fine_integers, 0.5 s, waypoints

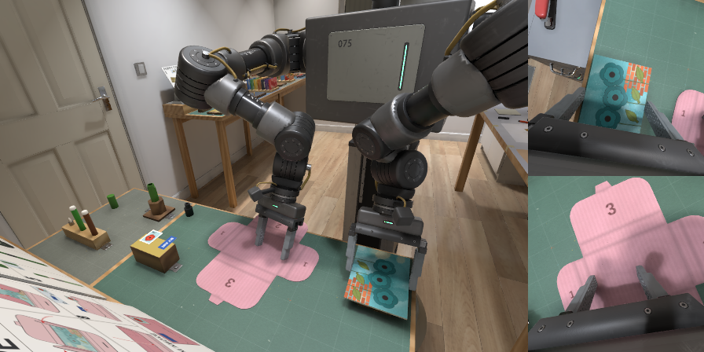R 460 -91 816, 43 -3 -90, -7 -100 0, 70. L 425 147 838, 42 6 -91, 16 -99 0, 104. Camera 839 213 1265, -69 -56 -46, -59 80 -8
45957,-9107,81637,30465,-1068,6836,6964,42493,14682,83830,-30279,-2469,-6686,10429

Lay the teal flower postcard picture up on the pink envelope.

46199,-11880,86309,30500,-962,6742,2959,42676,13837,86978,-30791,1112,-6852,9946
